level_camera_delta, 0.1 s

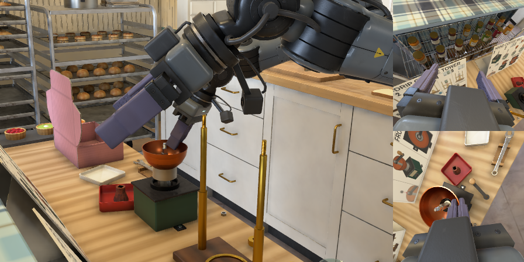R -50 387 1106, -46 89 3, 39 17 91, 6. L -88 160 541, -76 64 1, 2 0 100, 94. Base. Camera 564, 0 31 95, 100 -1 0

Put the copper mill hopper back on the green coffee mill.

R500514500499500500494 L500500500 B500500500
